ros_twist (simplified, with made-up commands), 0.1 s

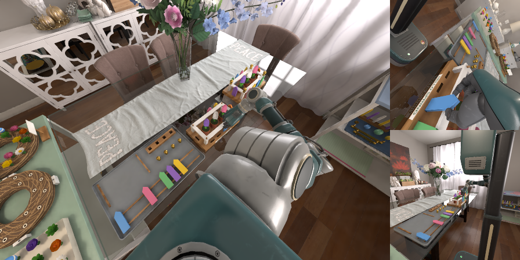R 244 -473 113, 31 -9 -95, 5 100 -7, 17, tips 15 25 124, 14 68 126, 7 45 63, -10 43 56, -22 41 51. Base. Head -46 60. Camera 96 -54 755, 35 -35 -87, -72 -69 0

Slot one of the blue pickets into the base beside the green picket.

twist: {linear: {x: -0.006, y: -0.035, z: -0.029}, angular: {x: 0.29, y: -0.03, z: -0.02}}
gripper: {position: 0.002}
thumb: {thumb_x: 0.000, thumb_y: 0.000, thumb_z: 0.000}
index: {index_x: 0.000, index_y: 0.000, index_z: 0.000}
middle: {middle_x: 0.000, middle_y: 0.000, middle_z: 0.000}
ring: {ring_x: 0.000, ring_y: 0.000, ring_z: 0.000}
little: {little_x: 0.000, little_y: 0.000, little_z: 0.000}
cmd_vel: {linear: {x: 0.000, y: 0.000}, angular: {z: 0.00}}
head: {pan: 0.00, tilt: 0.00}
